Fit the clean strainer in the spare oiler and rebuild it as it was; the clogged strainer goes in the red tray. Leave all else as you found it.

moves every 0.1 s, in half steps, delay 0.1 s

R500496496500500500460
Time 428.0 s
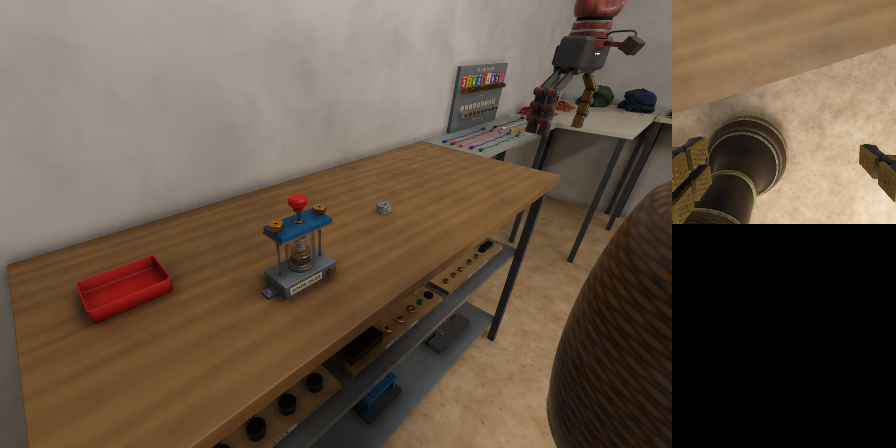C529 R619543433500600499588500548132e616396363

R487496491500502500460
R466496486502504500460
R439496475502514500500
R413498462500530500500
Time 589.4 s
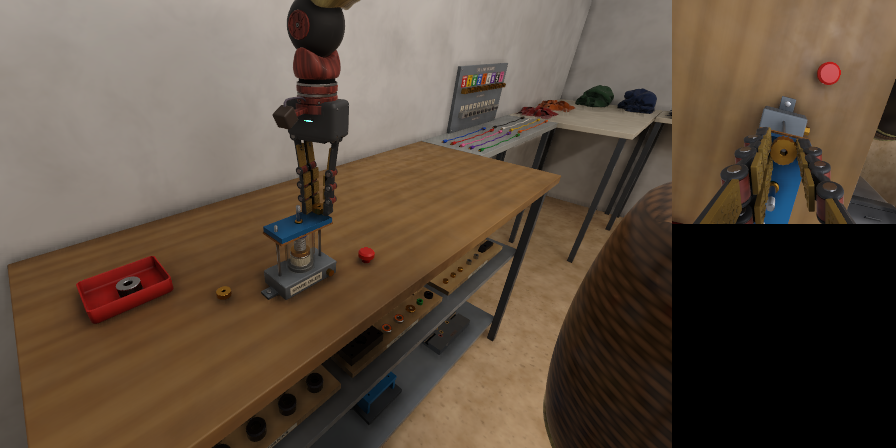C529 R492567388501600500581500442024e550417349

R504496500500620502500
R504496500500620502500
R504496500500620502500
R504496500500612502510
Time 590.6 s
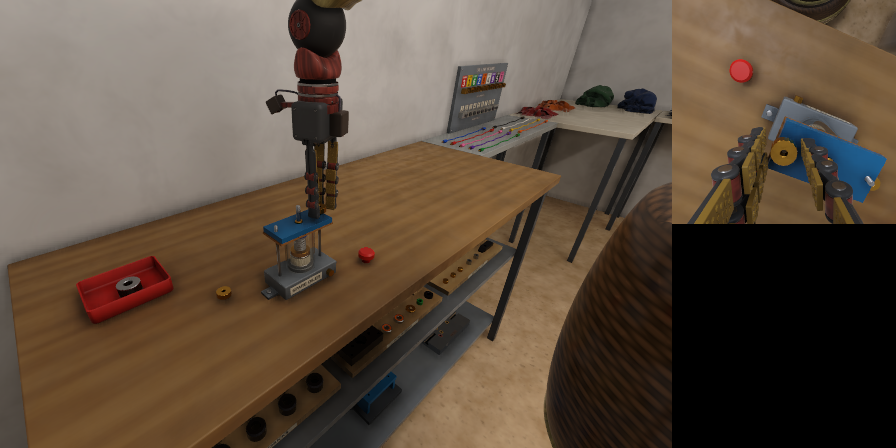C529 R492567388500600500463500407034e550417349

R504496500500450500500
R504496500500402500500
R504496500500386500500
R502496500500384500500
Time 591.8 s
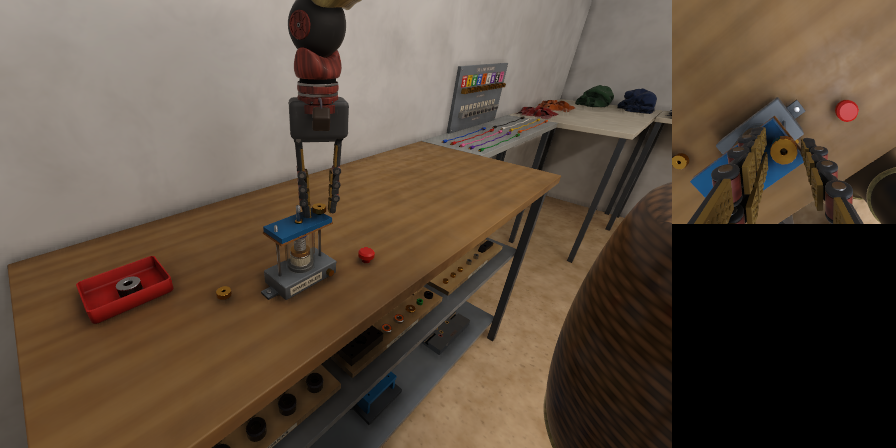C529 R492567388500600500596500526034e550417349

R504498500500384500500
R504496498500384500500
R502496498500384500500
R502496500502384500500
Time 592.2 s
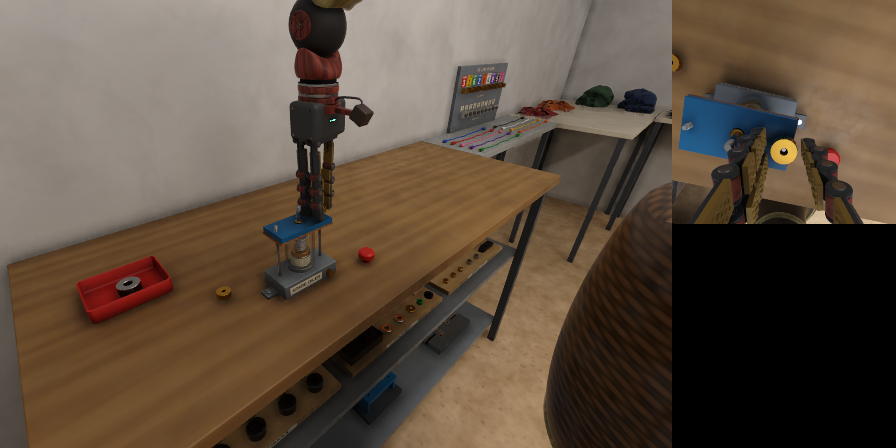C529 R492567387500600500531500595034e550417349

R502496500502384500500
R504496498500384500500
R504496500500384500500
R504496500500384500500
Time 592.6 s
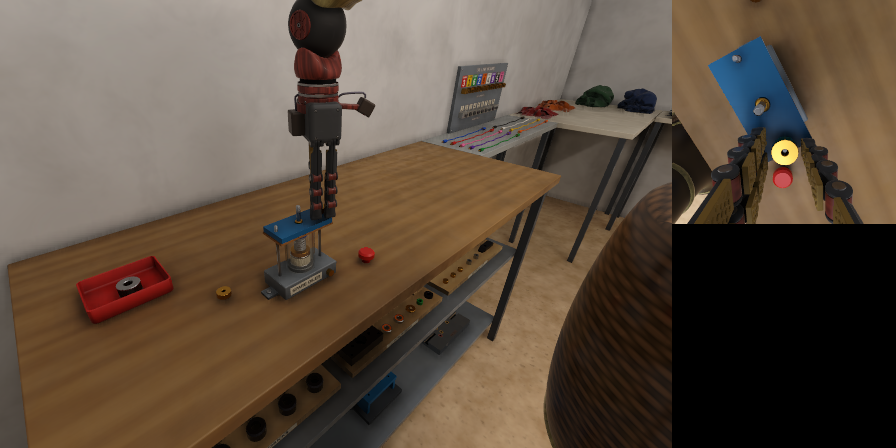C529 R492567387500600500457500590034e550417349

R502496500500384500500
R502496498502392500476
R502496500502432500500
R504496498500476500500
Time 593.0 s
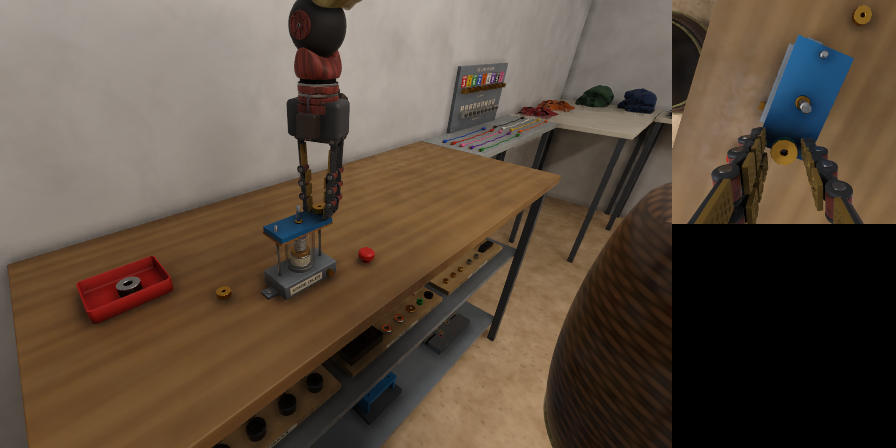C529 R492567388500600500405500531034e550417349

hold
R504496500500500500500
hold
hold
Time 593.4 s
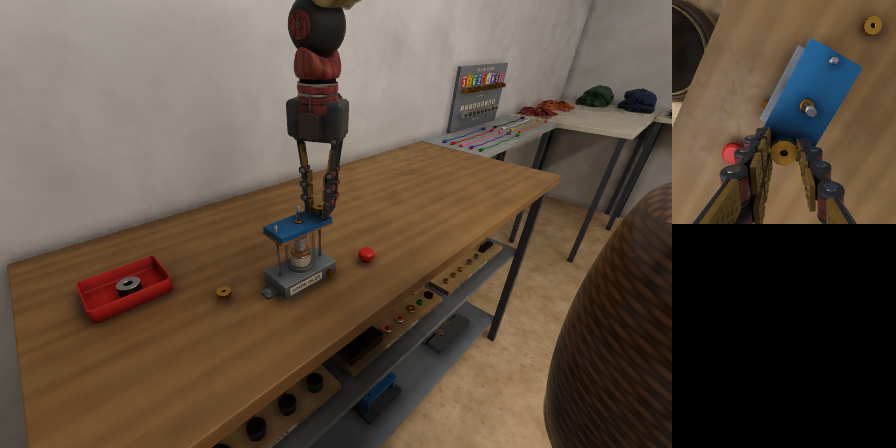C529 R492567387500600500404500527025e550417349

hold
R504496500500508500500
R504496500500548500500
R504496500500590500500
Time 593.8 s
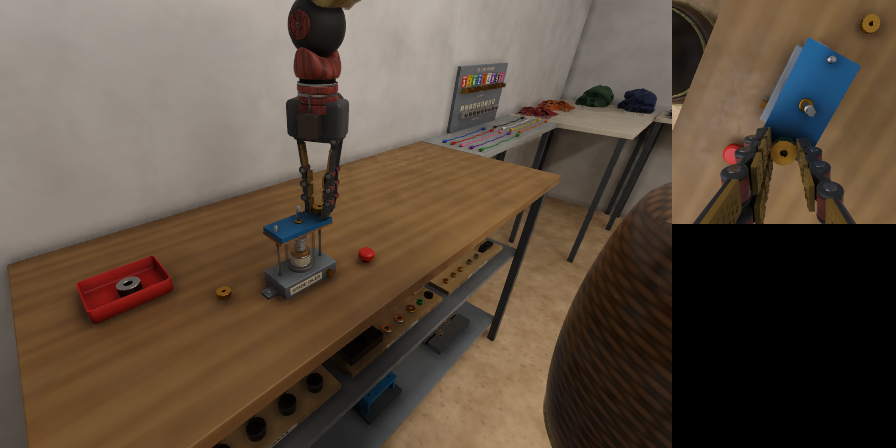C529 R492567387500600500406500533024e550417349

R504496500500608500500
R504496500500614502500
R506498499500614502500
R506498499500614500500
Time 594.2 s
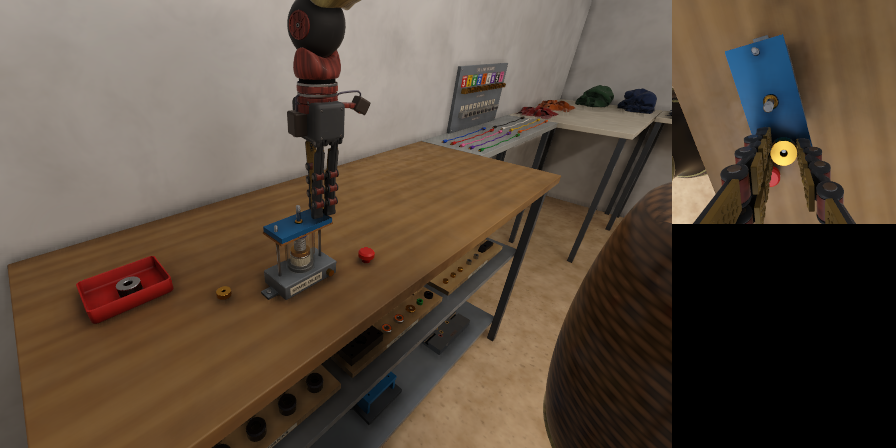C529 R492567388500600500458500591024e550417349

R506496497500614500500
R506496497500614500500
R506496497500614500500
R504496498500616502500
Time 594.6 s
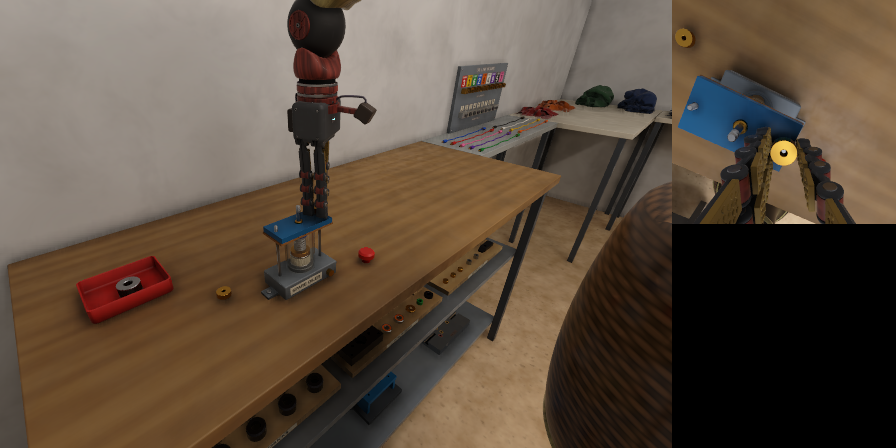C529 R492567388500600500540499592024e550417349

R504498498500616502500
R504498498498614502500
R504498498498612500500
R504496498498614500500
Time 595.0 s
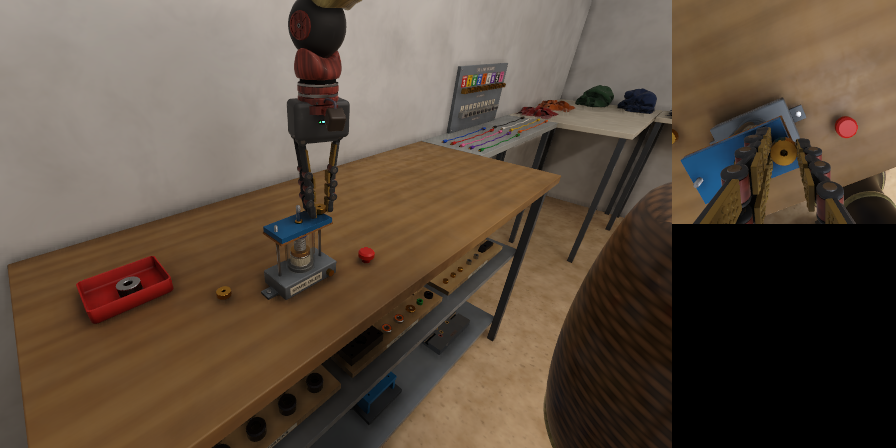C529 R492567388500600501596500530024e550417349

R504496498500614502500
R504496498500612502500
R504496498500612502500
R502496498498612502500
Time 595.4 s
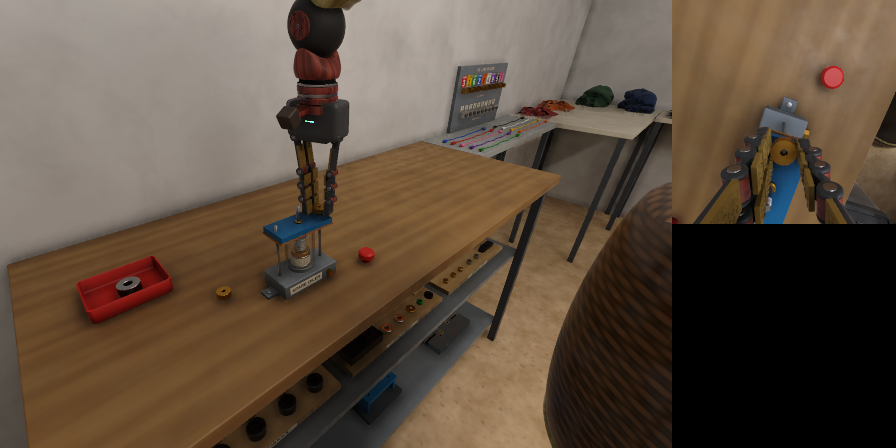C529 R492567388501600501585500448024e549417349

R502496498500612502500
R502496498500614502500
R502496498500614502500
R502496498500608502500
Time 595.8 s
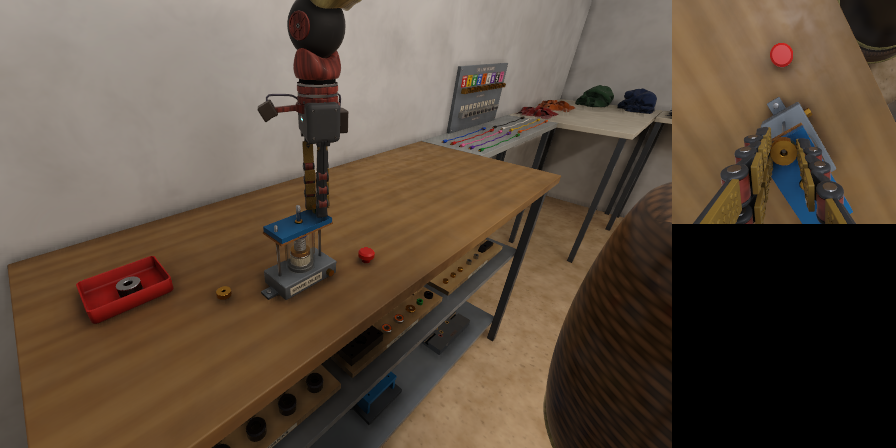C529 R492567388501600500517500401024e549417349

R502496500500582502500
R502496500500546502500
R502496500500492500500
R502496500500446500500
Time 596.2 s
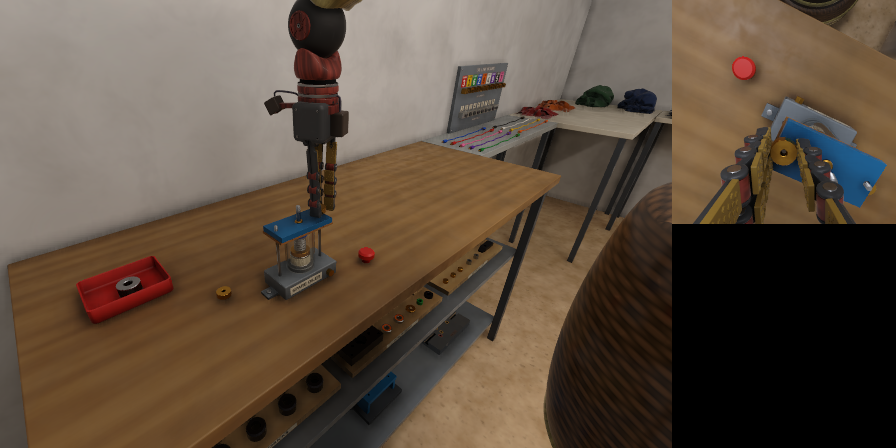C529 R492567388500600500474500404024e549417349

R502496500500424500500
R502496500500420500500
R502496498500420500500
R502496498500426500500
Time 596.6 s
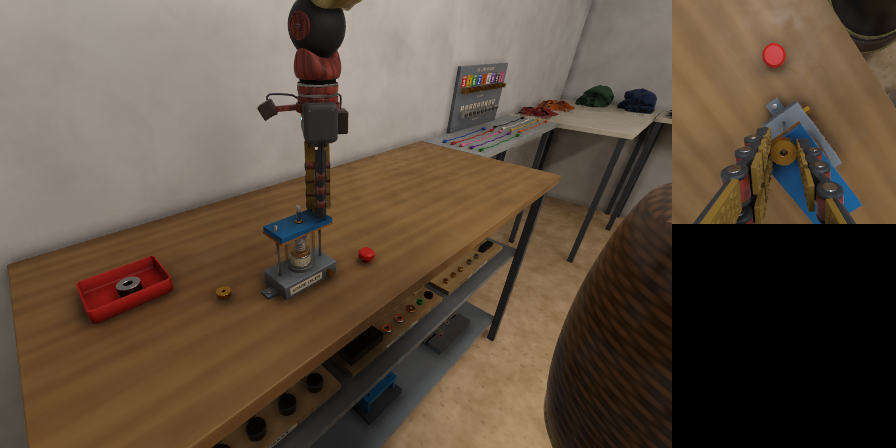C529 R492567388500600500524500403024e549417349

R502496498500454500500
hold
R502496498500498502500
hold
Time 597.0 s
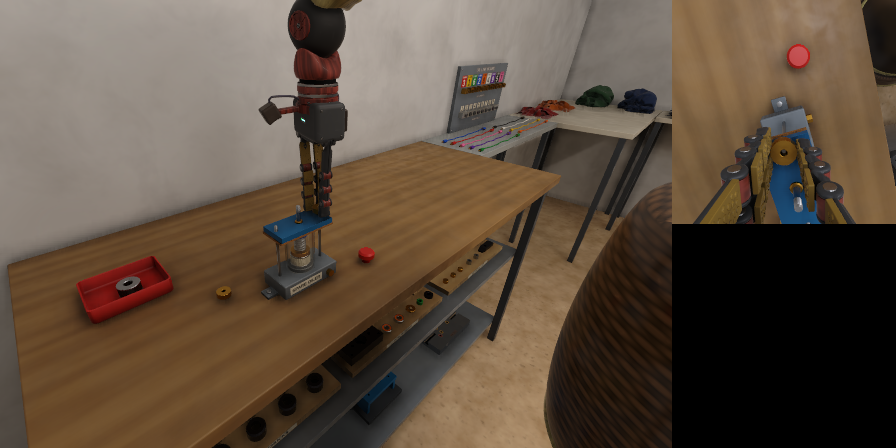C529 R492567388500600500550500414024e549417349

hold
R502496498500500500510
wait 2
R502496498500502502500
hold
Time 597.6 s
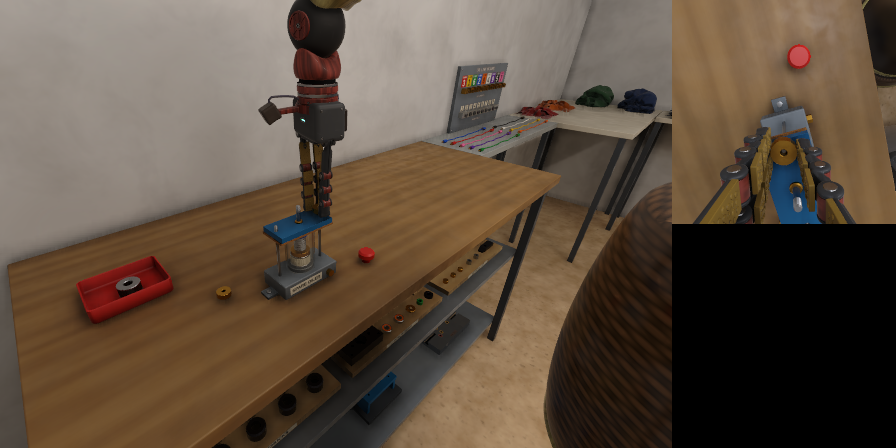C529 R492567388501600500551500414026e549417349

hold
R506494501
R504482500
R502464498500496500504
